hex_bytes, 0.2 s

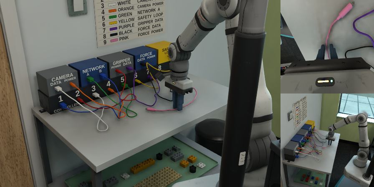R 137 561 1100, 0 100 -1, -56 1 83, 16. Camera 574, -1 42 91, 100 2 0

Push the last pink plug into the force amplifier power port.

8067FD70D7F780780FCB7
